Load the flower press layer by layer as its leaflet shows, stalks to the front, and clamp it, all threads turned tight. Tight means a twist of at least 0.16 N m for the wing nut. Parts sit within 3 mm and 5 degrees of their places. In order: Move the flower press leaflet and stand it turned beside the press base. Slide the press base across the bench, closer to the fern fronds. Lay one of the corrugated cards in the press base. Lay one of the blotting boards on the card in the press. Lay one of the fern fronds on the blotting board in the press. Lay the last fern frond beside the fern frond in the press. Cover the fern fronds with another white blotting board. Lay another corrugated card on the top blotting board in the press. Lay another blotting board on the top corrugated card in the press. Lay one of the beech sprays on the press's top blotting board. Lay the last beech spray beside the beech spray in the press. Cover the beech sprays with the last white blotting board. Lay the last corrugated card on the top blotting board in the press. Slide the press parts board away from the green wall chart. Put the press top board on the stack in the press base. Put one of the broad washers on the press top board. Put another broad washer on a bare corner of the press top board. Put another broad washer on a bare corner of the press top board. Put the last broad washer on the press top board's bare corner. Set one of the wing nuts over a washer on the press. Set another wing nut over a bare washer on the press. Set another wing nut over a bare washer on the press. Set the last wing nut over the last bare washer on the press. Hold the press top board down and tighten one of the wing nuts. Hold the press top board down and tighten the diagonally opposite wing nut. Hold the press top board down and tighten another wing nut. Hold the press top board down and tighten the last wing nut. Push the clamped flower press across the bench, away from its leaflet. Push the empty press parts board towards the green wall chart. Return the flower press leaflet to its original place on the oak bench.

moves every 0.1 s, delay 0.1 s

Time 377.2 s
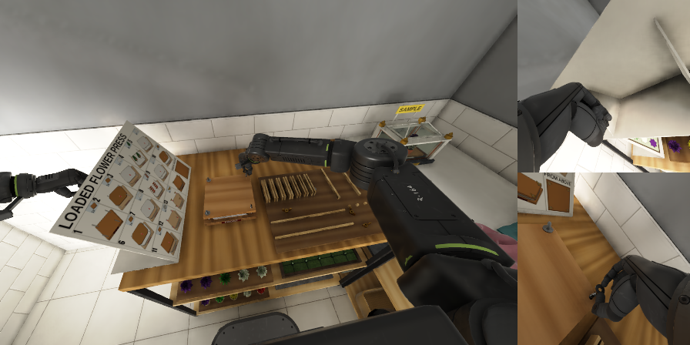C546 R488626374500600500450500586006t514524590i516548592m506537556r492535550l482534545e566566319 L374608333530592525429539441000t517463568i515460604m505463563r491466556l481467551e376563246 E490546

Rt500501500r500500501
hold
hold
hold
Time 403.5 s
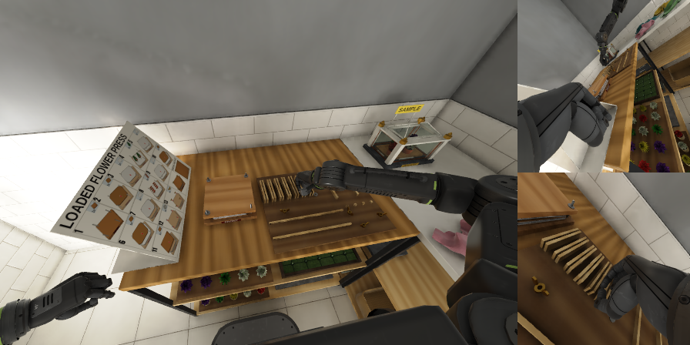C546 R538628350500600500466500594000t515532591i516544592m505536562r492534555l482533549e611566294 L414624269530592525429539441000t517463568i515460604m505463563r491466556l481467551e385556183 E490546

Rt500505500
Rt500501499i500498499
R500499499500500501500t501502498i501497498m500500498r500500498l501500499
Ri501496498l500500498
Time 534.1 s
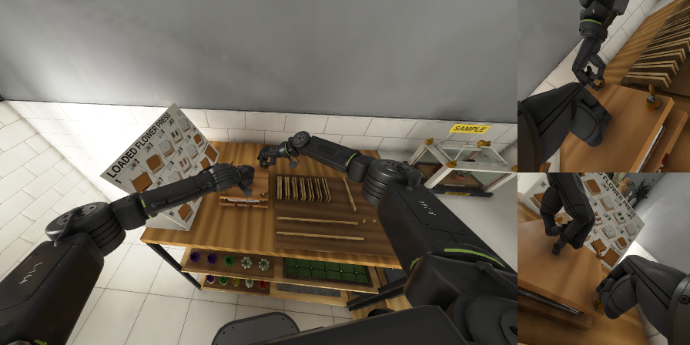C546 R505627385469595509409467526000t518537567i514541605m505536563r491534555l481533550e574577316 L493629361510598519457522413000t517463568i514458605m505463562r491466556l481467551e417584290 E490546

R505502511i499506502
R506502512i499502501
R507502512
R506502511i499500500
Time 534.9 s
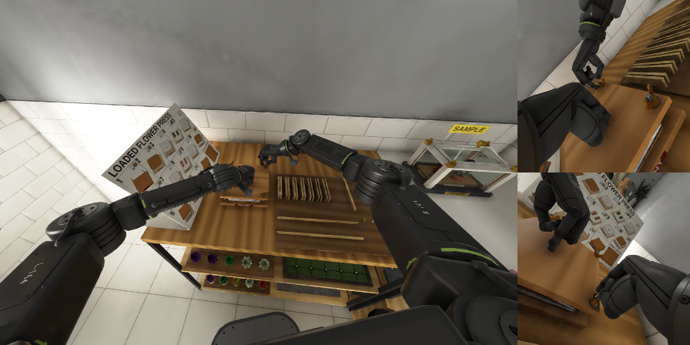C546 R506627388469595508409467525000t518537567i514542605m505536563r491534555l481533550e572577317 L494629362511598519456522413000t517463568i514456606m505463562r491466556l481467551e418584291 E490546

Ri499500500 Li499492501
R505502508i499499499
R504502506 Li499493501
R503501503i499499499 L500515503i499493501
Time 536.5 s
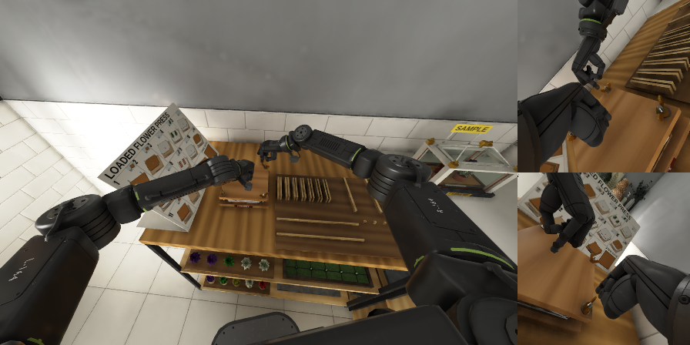C546 R505622384469595509409467526000t518537567i515539604m505536563r491534555l481533550e578573314 L493623360509598517457520412000t517463568i514459605m505463562r491466556l481467551e416579289 E490546

hold
hold
L496493502500503500500
L491486506500506500500
L484476511500512500500
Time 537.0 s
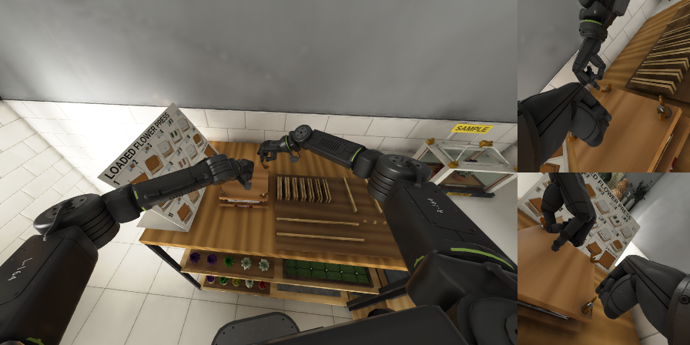C546 R505622384469595509409467526000t518537567i515539604m505536563r491534555l481533550e578573314 L492621361509598517454519413000t517463568i515460604m505463562r491466556l481467551e415578290 E490546

L479472514500517500500
L477477516500522500500
L477488516500526500500
L480503515500529499500
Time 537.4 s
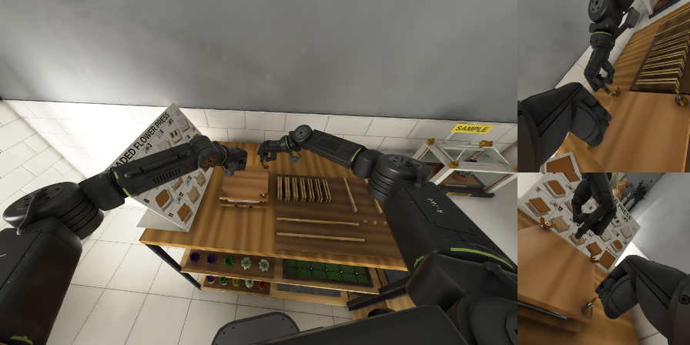C546 R505622384469595509409467526000t518537567i515539604m505536563r491534555l481533550e578573314 L484614366512598513433518428000t517463568i515460604m505463562r491466556l481467551e411570290 E490546

L483515513501530499500
L486522511501530499500
L488523508501528499500
L491518505501522499500
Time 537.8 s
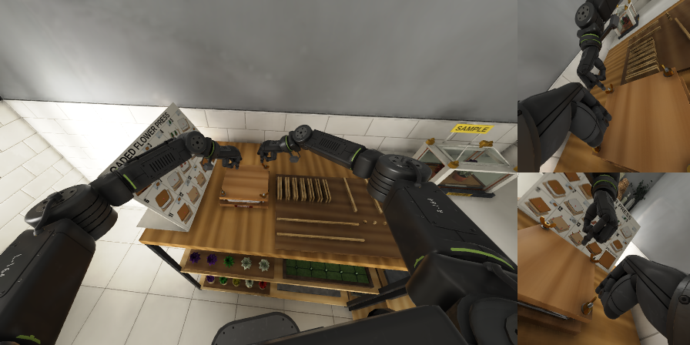C546 R505622384469595509409468526000t518537567i515539604m505536563r491534555l481533550e578573314 L479620371518598508412519456000t517463568i515460604m505463562r491466556l481467551e419576292 E490546

L494512502501515499500
L497506500501508500500
hold
hold
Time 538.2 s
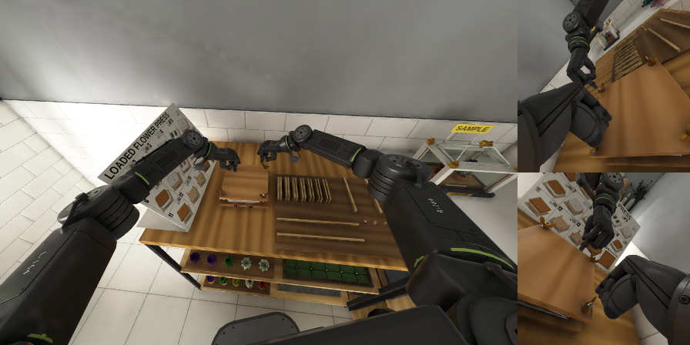C546 R505622384469595509409467526000t518537567i515539604m505536563r491534555l481533550e578573314 L477623372520598506407521469000t517463568i515460604m505463562r491466556l481467551e425577294 E490546

hold
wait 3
L499498498
hold
hold
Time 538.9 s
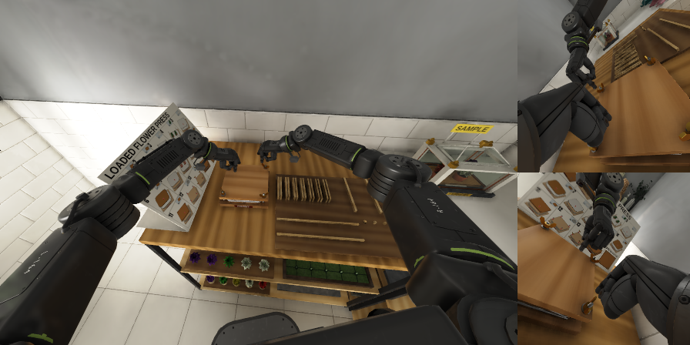C546 R505622384469595509409467526000t518537567i515539604m505536563r491534555l481533550e578573314 L477623372519598506407520469000t517463568i515460604m505463562r491466556l481467551e424577294 E490546

L500499498
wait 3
Re495510500
Re494519497
Re492525495
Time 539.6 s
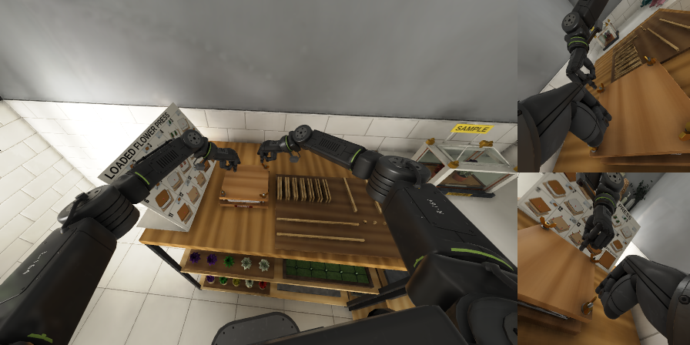C546 R505622384469595509409467526000t518537567i515539604m505536563r491534555l481533550e578575313 L477623372519598506407520469000t517463568i515460604m505463562r491466556l481467551e424577294 E490546

Re491526494
Re488526494
Re485526494
Re483525494
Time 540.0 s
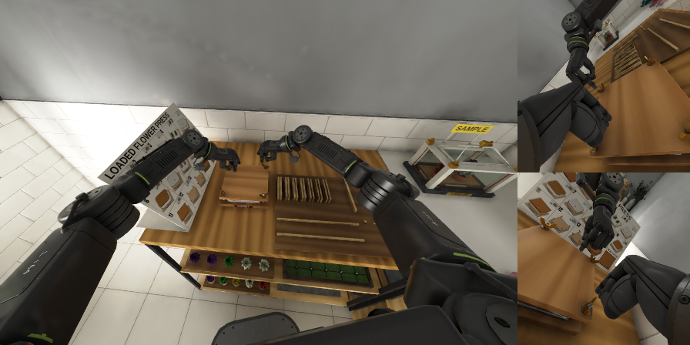C546 R505622384469595509409467526000t518537567i515539604m505536563r491534555l481533550e575585310 L477623372519598506407520469000t517463568i515460604m505463562r491466556l481467551e424577294 E490546

Re480525494
hold
Re489509499
hold
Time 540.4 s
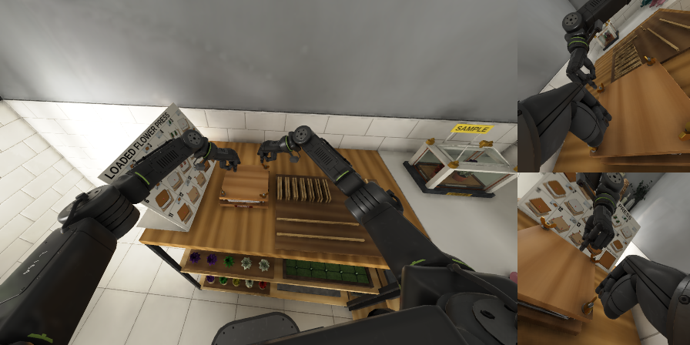C546 R505622384469595509409467526000t518537567i515539604m505536563r491534555l481533550e570591308 L477623372519598506407520469000t517463568i515460604m505463562r491466556l481467551e424577294 E490546

hold
hold
R494499493500502500500
R487499487500505500500
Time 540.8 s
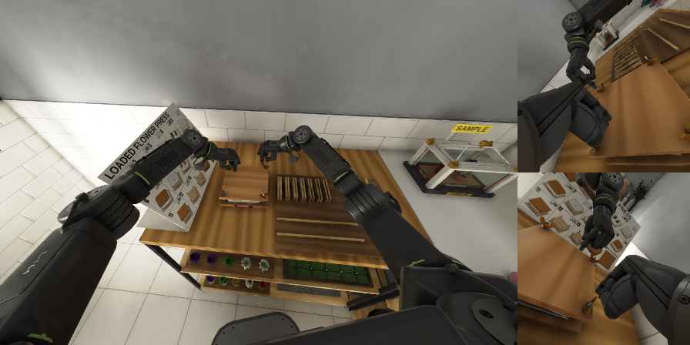C546 R505622383469595509409468527000t518537567i515539604m505536563r491534555l481533550e570592308 L477623372519598506407520469000t517463568i515460604m505463562r491466556l481467551e424577294 E490546

R475499476500510499500
R465499466500515499500
R455499457500519500500
R449499451500521501500e494525483
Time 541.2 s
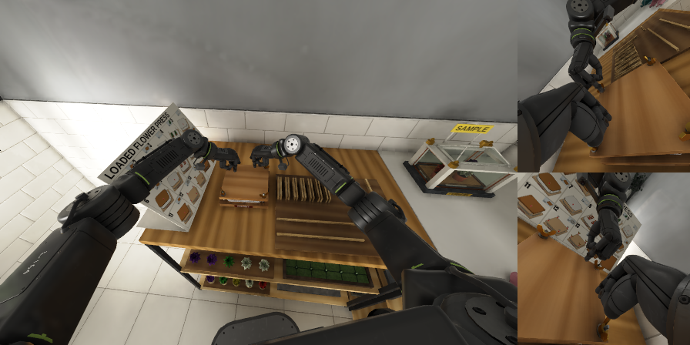C546 R494622373473595514414469541000t518537567i515539604m505536563r491534555l481533550e574598303 L477623372519598506407520469000t517463568i515460604m505463562r491466556l481467551e424577294 E490546

R446498449500522501500e479530482
R446498450501523501500
R449497454501522501500
R455497459501520501500
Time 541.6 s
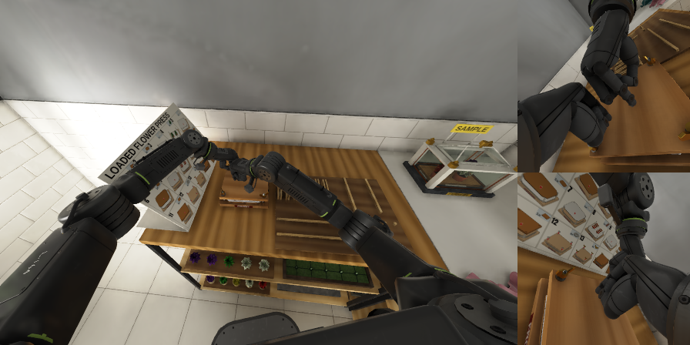C546 R475622356476595521429468563000t518537567i515539604m505536563r491534555l481533550e564609296 L477623372519598506407520469000t517463568i515460604m505463562r491466556l481467551e425577294 E490546

R465498468500515501500e465515489
R476499477500511500500e478504498
R487499487500506500500e490499502
hold
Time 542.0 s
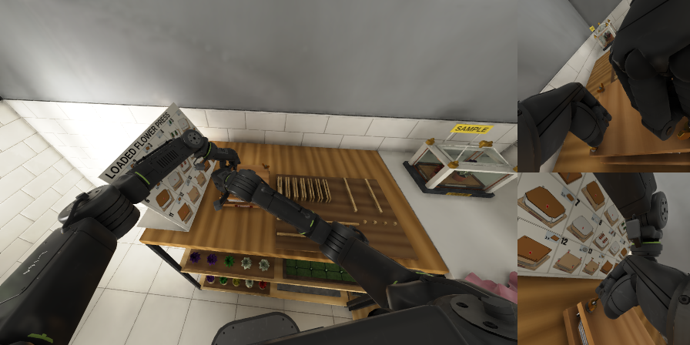C546 R465621347479595525440468573000t518537567i515539604m505536563r491534555l481533550e555612294 L477623372519598506407520469000t517463568i515460604m505463562r491466556l481467551e425577294 E490546

hold
hold
R502504499 L501508497
R504508499501500500500 L502515496
R504510499 L502518496499500500500
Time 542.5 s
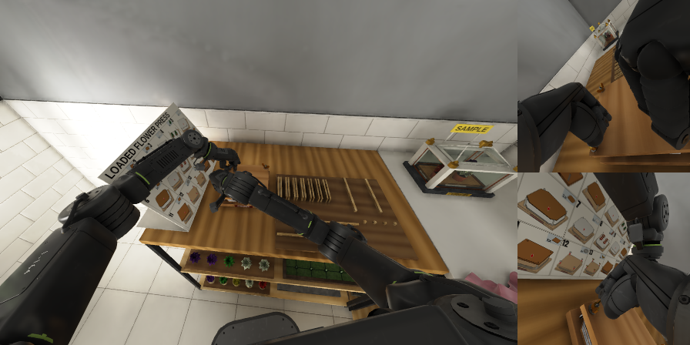C546 R465622347479595525440468573000t518537567i515539604m505536563r491534555l481533550e555613293 L478625372519598506407520469000t517463568i515460604m505463562r491466556l481467551e425579294 E490546

R502510500 L502516497
R501510499 L501513498
R500509500 L500511498
R499506506 L500514498
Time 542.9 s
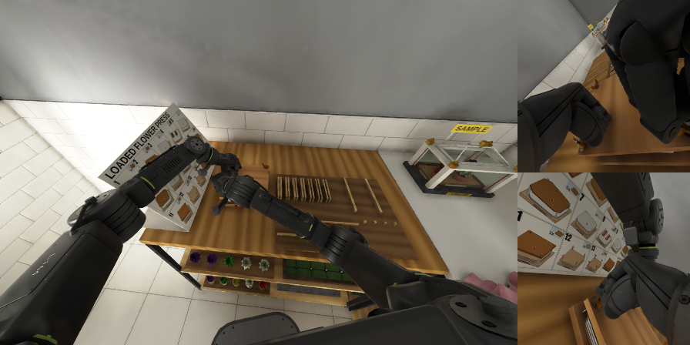C546 R466626347479594526440467573000t518537567i515539604m505536563r491534555l481533550e556614292 L478629372520598506407521469000t517463568i515461604m505463562r491466556l481467551e427581294 E490546

R499503512 L500516499500501501500
R504501515 L500517499i500498501
R509500513
R514501509 L500517498499500502500
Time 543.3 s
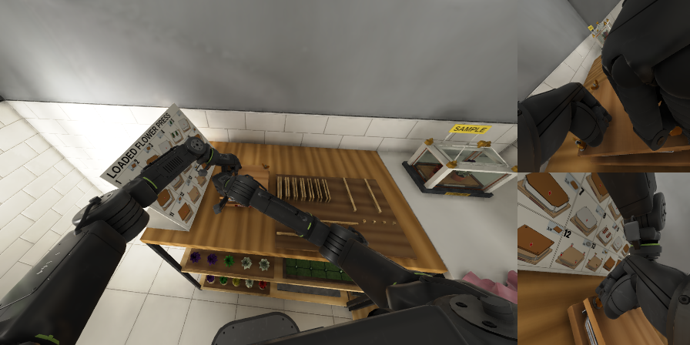C546 R466627351479594526440467573000t518537567i515539604m505536563r491534555l481533550e556613295 L478630373520598507407521469000t517463568i515461604m505463562r491466556l481467551e428581296 E490546

R517501504
R519501499i499502501
R519501495 L500517499
R515501492 Li499498501
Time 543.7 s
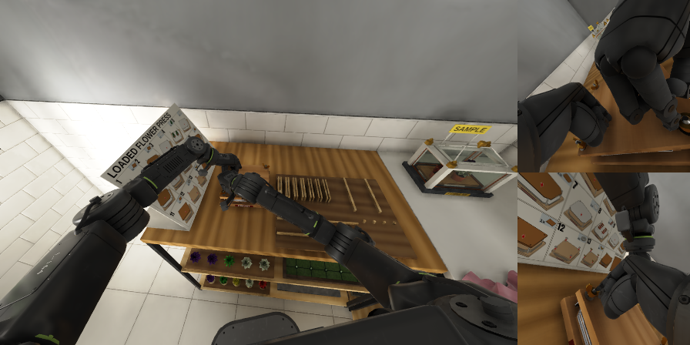C546 R471627352479594526440467573000t518537567i514543606m505536563r491534555l481533550e562613294 L478629373520598506407521469000t517463568i515460604m505463562r491466556l481467551e429581296 E490546

R510500489i500497499
R502501488i501495498 Li499496501
R496501488i501494498 Li499496501
R489501490i501494498
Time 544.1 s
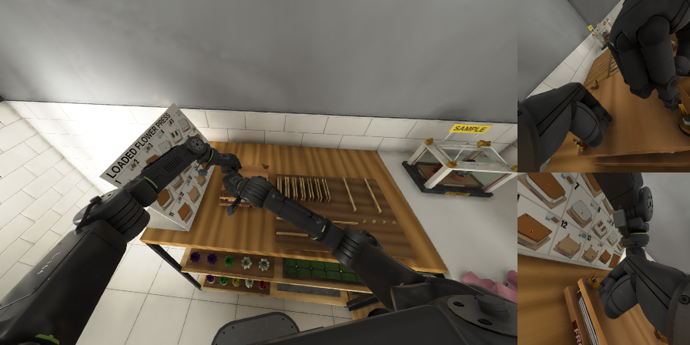C546 R474627348479594526440467573000t518537567i514544605m505536563r491534555l481533550e563615292 L478629373520598506407521469000t517463568i515462604m505463562r491466556l481467551e428581296 E490546

R485500493 Li499493502
R482500497i501495499
R481500501i500499500
R482500506i500499500 Li499492502
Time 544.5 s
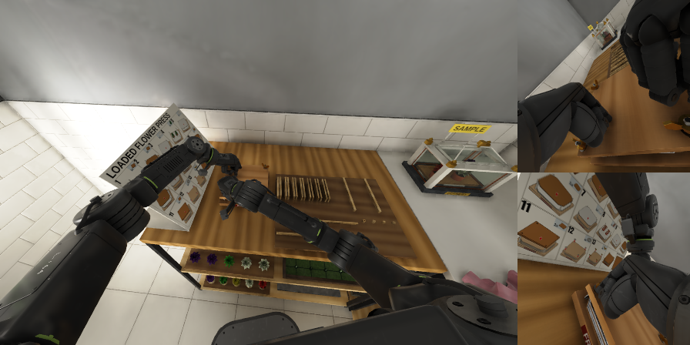C546 R469627346479594526440467573000t518537567i515538604m505536563r491534555l481533550e558615292 L478629373520598506407521469000t517463568i515462604m505463562r491466556l481467551e428581296 E490546

R486501510
R492500514 Li499494502
R497501515 Li499494502
R503501515 Li499494502
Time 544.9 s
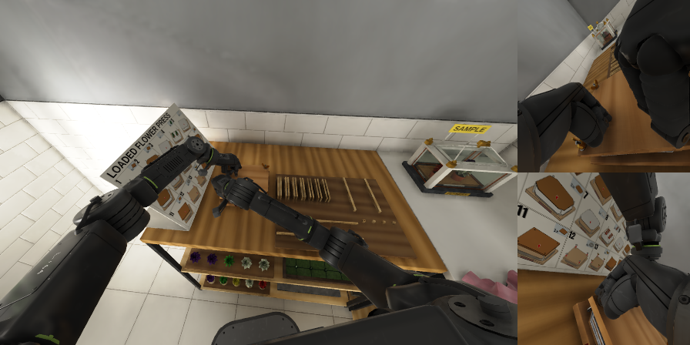C546 R465627349480594526440467573000t518537567i515535603m505536563r491534555l481533550e555614294 L478629373520598506407521469000t517463568i515461604m505463562r491466556l481467551e428581296 E490546

R509501514e507494507 Li499494501
R514501510i499503501
R518501507i499504501 Li499494501
R520501502i499505502 Li499495501
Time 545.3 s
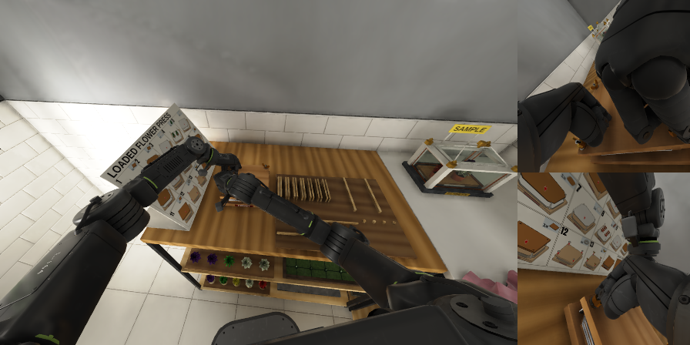C546 R468627352479594526440467573000t518537567i515538604m505536563r491534555l481533550e558613295 L478629373520598506407521469000t517463568i514460604m505463562r491466556l481467551e429581296 E490546

R520501498i500501501
R516502493
R512501489i500496499
R505501487 Li499494501
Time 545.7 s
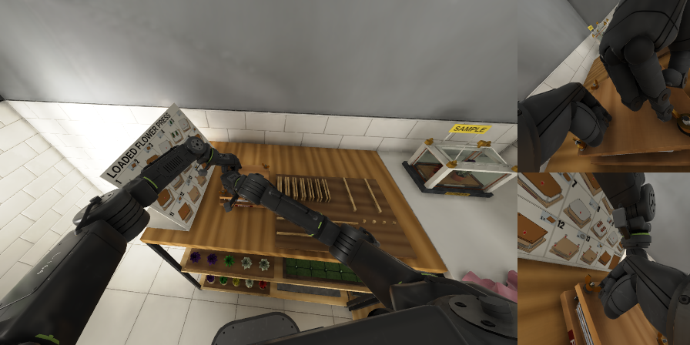C546 R473627351479594526440467573000t518537567i514543606m505536563r491534555l481533550e563614293 L478629373520598506407521469000t517463568i515461604m505463562r491466556l481467551e428581296 E490546

R499501487i500497499 Li499494501
R492501490 Li499493501
R486501492i500496499
R483501496 Li499492502
